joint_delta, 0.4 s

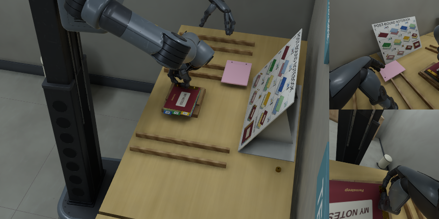R joints 66 28 -101 98 103 -43 -73, 326 56 44, 1 0 -100, -77 64 -1, 5, tips 17 29 107, 25 57 108, 6 44 73, -13 41 65. L joints -16 67 -8 118 85 -43 6, 435 299 158, -17 -45 -88, -96 27 5, 96, tips 17 12 122, 29 -105 124, 6 -107 125, -18 -107 121. Torso joints 850. Base. Camera 551 -1443 1288, -14 73 -67, 98 17 -2

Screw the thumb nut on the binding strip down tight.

R499521487524466555582495t503520491i499481487m500500496r500500496 L501500499500499500501500t500501500i500500500m500499500r500501500 B500500500
